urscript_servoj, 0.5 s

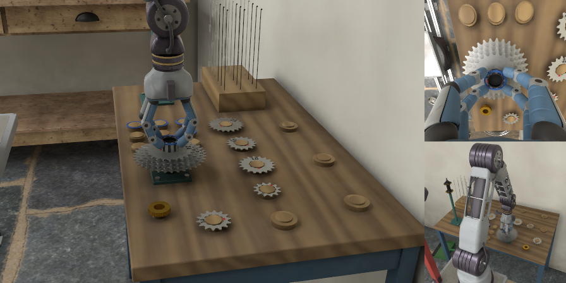R joints 1 24 129 5 27 -3, 727 4 86, 0 4 -100, 100 -3 0, 26, tips 19 -21 146, 18 22 146, -18 20 146, -18 -20 146. Torso joints 320. Base. Camera 599 -937 519, 20 88 -42, 98 -22 1
servoj([0.0144, 0.4155, 2.2475, 0.0854, 0.4769, -0.0587])
rq_move(202)
set_thumb([0.019, -0.021, 0.146])
set_index([0.018, 0.022, 0.146])
set_middle([-0.018, 0.020, 0.146])
set_ring([-0.018, -0.020, 0.146])
set_torso([0.320])
set_base([0.000, 0.000, 0.0000])

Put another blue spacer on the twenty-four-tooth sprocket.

servoj([-0.0013, 0.4355, 2.2462, 0.0305, 0.4619, 0.0063])
rq_move(232)
set_thumb([0.018, -0.017, 0.145])
set_index([0.018, 0.018, 0.145])
set_middle([-0.018, 0.016, 0.145])
set_ring([-0.018, -0.016, 0.146])
set_base([0.000, 0.000, 0.0001])
